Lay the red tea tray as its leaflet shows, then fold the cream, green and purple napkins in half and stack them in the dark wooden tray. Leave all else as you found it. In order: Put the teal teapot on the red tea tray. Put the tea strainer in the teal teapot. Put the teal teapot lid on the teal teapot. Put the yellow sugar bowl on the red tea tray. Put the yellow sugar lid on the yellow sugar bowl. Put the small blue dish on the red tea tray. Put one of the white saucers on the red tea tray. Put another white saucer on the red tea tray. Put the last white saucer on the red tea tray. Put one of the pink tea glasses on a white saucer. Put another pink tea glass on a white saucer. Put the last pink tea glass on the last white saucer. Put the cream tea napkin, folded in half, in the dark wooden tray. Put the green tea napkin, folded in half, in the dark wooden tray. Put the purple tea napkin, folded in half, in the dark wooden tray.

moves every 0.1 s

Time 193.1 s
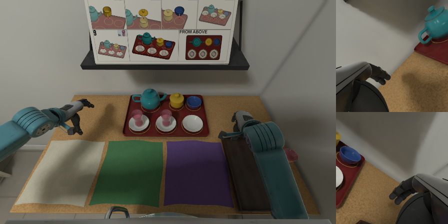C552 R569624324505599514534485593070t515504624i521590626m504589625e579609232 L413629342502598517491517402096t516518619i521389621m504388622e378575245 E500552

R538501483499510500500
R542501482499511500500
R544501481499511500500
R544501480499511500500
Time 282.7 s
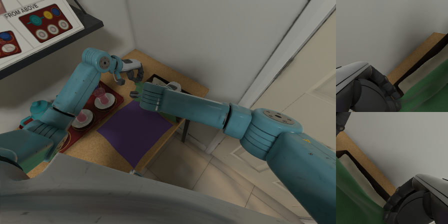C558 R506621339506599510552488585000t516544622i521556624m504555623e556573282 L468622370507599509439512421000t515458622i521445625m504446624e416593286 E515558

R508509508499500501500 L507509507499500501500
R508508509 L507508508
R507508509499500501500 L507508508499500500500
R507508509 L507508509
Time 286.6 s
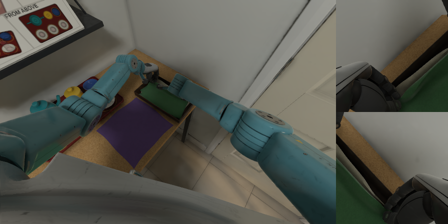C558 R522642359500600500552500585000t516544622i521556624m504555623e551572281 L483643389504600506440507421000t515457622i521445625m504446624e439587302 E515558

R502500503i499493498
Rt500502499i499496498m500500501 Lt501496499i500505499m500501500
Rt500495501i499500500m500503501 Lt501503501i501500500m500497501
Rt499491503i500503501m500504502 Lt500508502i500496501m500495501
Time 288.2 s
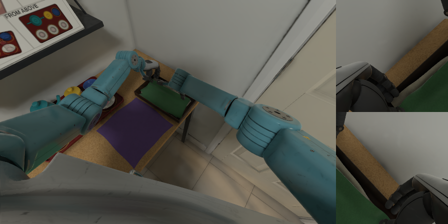C558 R523637360500600500552500585023t515528624i521566625m504566625e554570283 L483638390504600506440507421021t515471625i521436626m504435625e439586303 E515558

R500486500m500502500 L500490500
R500491500 L500493500
R500497500
hold
hold
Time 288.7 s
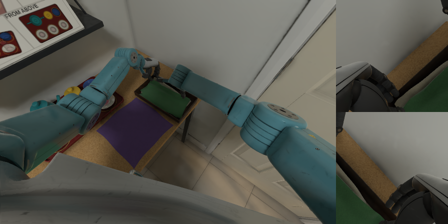C558 R523633360500600500552500585026t515526624i521567625m504567625e556569283 L483636390504600506440507421021t515471625i521436626m504435625e439586303 E515558

L499501497498500501500
L498502494497500502500
L497502493497500502500
L497502491496501503500
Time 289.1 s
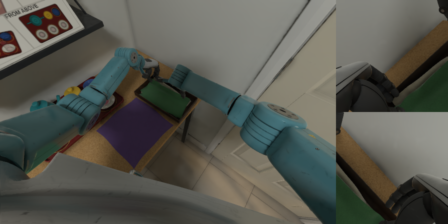C558 R523633360500600500552500585026t515526624i521567625m504567625e556569283 L483636388502600503440503420021t515471625i521436626m504435625e438586303 E515558

L497503490496501503500
L496503489495500504500
L495504489495500504500
L496503490496500503500
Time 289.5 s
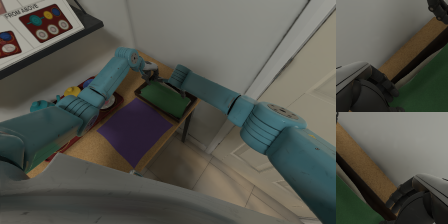C558 R523633360500600500552500585026t515526624i521567625m504567625e556569283 L481638384497600497439496421021t515471625i521436626m504435625e437587302 E515558

L497505492496500503500
L498507494496500503500
L500507496497500502500
L500507497497500502500
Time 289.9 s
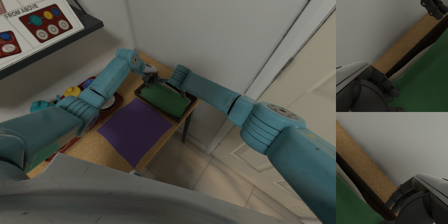C558 R523633360500600500552500585026t515526624i521567625m504567625e556569283 L480640380493599491439489421021t515471625i521436626m504435625e437587302 E515558

L499506498
L499505499499500501500
L500503499
hold
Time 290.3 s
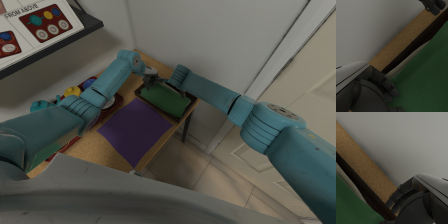C558 R523633360500600500552500585026t515526624i521567625m504567625e556569283 L479643379491599489440486422021t515471625i521436626m504435625e438587302 E515558

hold
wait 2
L500501500
hold
L500501500
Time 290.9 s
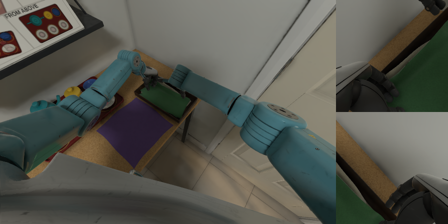C558 R523633360500600500552500585026t515526624i521567625m504567625e556569283 L479643379491599489440486422021t515471625i521436626m504435625e438587302 E515558

L500501500
L500501500
L500501500
L499502500
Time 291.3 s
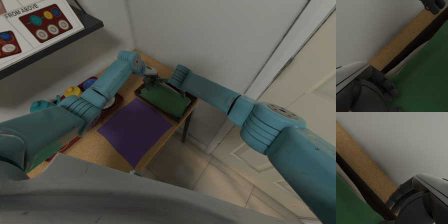C558 R523633360500600500552500585026t515526624i521567625m504567625e556569283 L479643379491599489440486422021t515471625i521436626m504435625e438587302 E515558

hold
hold
L500500500
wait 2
L501500500
L502500502
L502501503
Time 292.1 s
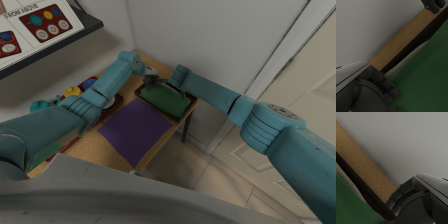C558 R523633360500600500552500585026t515526624i521567625m504567625e556569283 L479644379491599489440486422021t515471625i521436626m504435625e439587302 E515558

L503501503
L503501503
L503501503
L502501503
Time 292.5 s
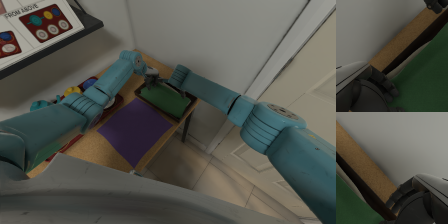C558 R523633360500600500552500585026t515526624i521567625m504567625e556569283 L481644381491599489440486422021t515471625i521436626m504435625e440586303 E515558

L502501503
L502501503
hold
Li500499500
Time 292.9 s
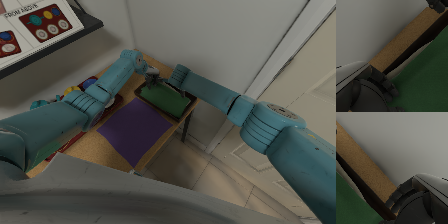C558 R523633360500600500552500585026t515526624i521567625m504567625e556569283 L481644382491599489440486422020t515471625i521436625m504435625e442585304 E515558

hold
Li501498500
L500500500
L500499500
L500498500i500498500
L501499501i500499500
L502499502i499500500
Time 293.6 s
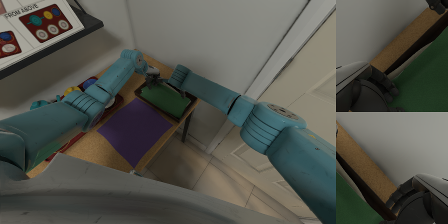C558 R523633360500600500552500585026t515526624i521567625m504567625e556569283 L481644382491599489440486422021t515471625i522434625m504435625e442585304 E515558

L503499503
L503499503i500501500
L502500503i500501500
L502500503
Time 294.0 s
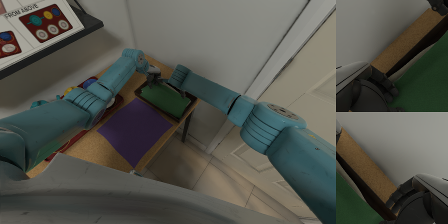C558 R523633360500600500552500585026t515526624i521567625m504567625e556569283 L483644383491599489440486422021t515471625i521435625m504435625e443583306 E515558

L502500503
L502500502
L502500502
L502500502
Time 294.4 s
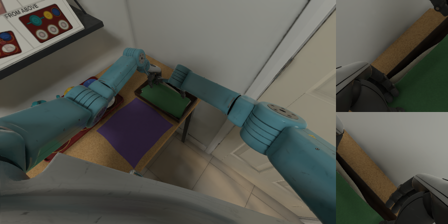C558 R523633360500600500552500585026t515526624i521567625m504567625e556569283 L484644384491599489440486422021t515471625i521435625m504435625e445582307 E515558

hold
hold
L500499500
L500495500
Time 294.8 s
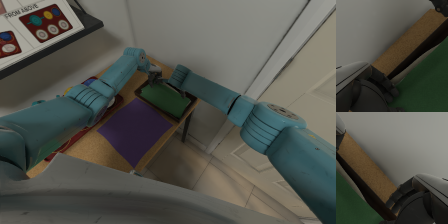C558 R523633360500600500552500585026t515526624i521567625m504567625e556569283 L484643385491599489440486422021t515471625i521435625m504435625e445582307 E515558

L499491499t500501500i500499500m500499500
L496487496
L492486493t500502500i500497500m500497500
L487489489t500502500
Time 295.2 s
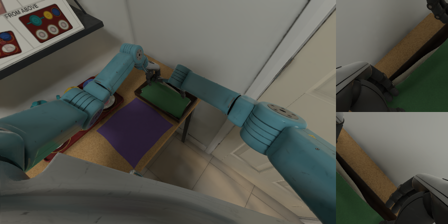C558 R523633360500600500552500585026t515526624i521567625m504567625e556569283 L482638382491599489440486422024t515473625i521433625m504433625e441584305 E515558

L483493484
L480494481t501504500i500496500m500496500
L478494479t501502500i500498500m500498500
L478494479t500506500i500495500m500495500
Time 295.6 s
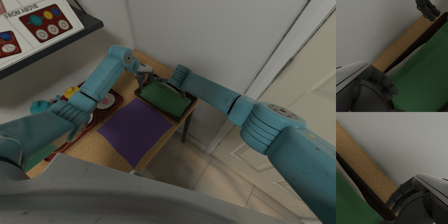C558 R523633360500600500552500585026t515526624i521567625m504567625e556569283 L473635374491599489440486421031t515476625i521430625m504430625e431589299 E515558

L478494479t500502500i500498500m500498500
L479494480t500506500i500495500m500495500
L480494482t500502500i500498500m500498500
L482495484t500505500i500495500m500495500
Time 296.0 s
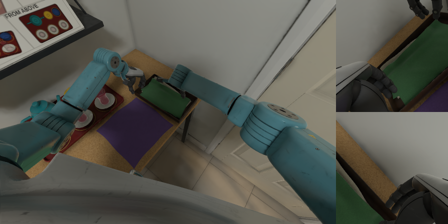C558 R523633360500600500552500585026t515526624i521567625m504567625e556569283 L464632366491599489440486422040t515480625i521426625m504426625e420592291 E515558

L484496485t500502500i500499500m500498500
L486497486t500505500i500496500m500496500
L487496488t500502500i500498500m500499500
L490497490t500504500i500496500m500496500
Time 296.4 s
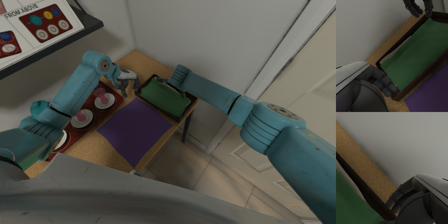C558 R523633360500600500552500585026t515526624i521567625m504567625e556569283 L458630360491599489440486422047t515484625i521422625m504422625e413592286 E515558

L492498492
L495499496m500498500
L498499499
hold
hold
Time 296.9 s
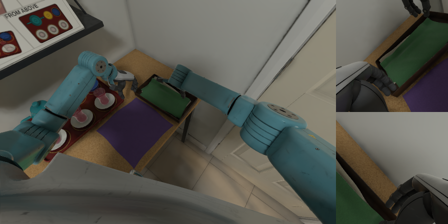C558 R523633360500600500552500585026t515526624i521567625m504567625e556569283 L456630358491599489440486422052t515487625i521420625m504420625e411592284 E515558

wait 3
L501501501
hold
L500500500
hold
hold
Lt505498500i500496500m500499500
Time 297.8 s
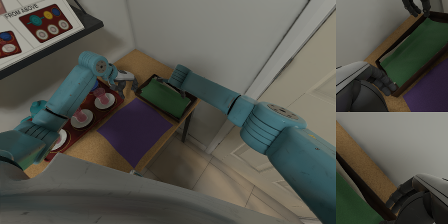C558 R523633360500600500552500585026t515526624i521567625m504567625e556569283 L456630359491599489440486422052t515487625i521420625m504420625e411592284 E515558

Lt531482498i501481498m500488502
Lt550459486i503459489m500462499
Lt548439468i504451480m500442487
Lt518432456i504462479m500444476
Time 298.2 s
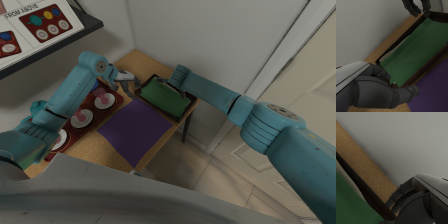C558 R523633360500600500552500585026t515526624i521567625m504567625e556569283 L456630359491599489440486422054t566451613i524381616m504382625e411592284 E515558

Lt489445461
Lt484470478i501492492
Lt490490493i501498498m501498497
Lt497503506i501506506m500520514
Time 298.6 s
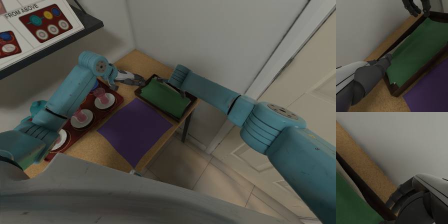C558 R523633360500600500552500585026t515526624i521567625m504567625e556569283 L456630359491599489440486422028t559398575i526361601m504349604e411592284 E515558

Lt493512514i502514512m501576519
Lt485518517i502525517m501605482
Lt477519512m501584447
Lt482510505i501513507m501536447
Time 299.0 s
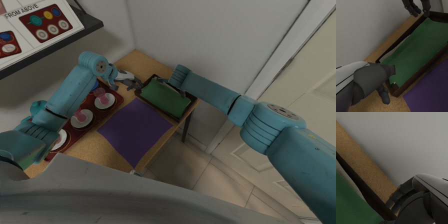C558 R523633360500600500552500585026t515526624i521567625m504567625e556569283 L456630359491599489440486422000t543415593i529383618m505455594e411592284 E515558

Li500507503
Lt496503501
Lt500503501m500499494
L500501500
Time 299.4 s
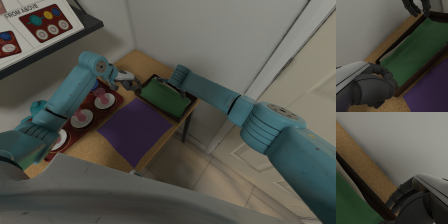C558 R523633360500600500552500585026t515526624i521567625m504567625e556569283 L456630359491599489440486422000t532420594i529390621m506460567e411592284 E515558

L500504500499500501500t500502500
L500507500497500502500
L500508501496500503500
L499509501497500503500
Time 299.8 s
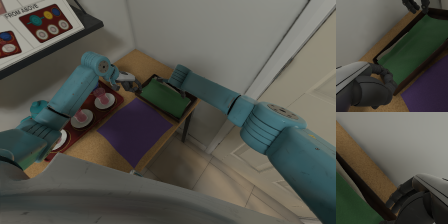C558 R523633360500600500552500585026t515526624i521567625m504567625e556569283 L456633359489598485440481422000t532422594i529390621m506460564e413592286 E515558

L499511500497500503500
L500511499497500502500
L501510500498500501500
L500510500
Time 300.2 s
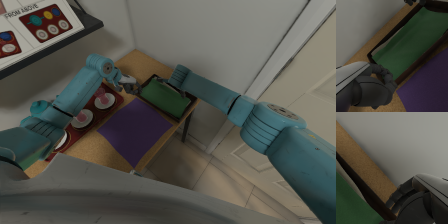C558 R523633360500600500552500585026t515526624i521567625m504567625e556569283 L456637358486597481441477423000t532422594i529390621m506460564e414592287 E515558

L499509499
L499508499
L500507500
L500506500
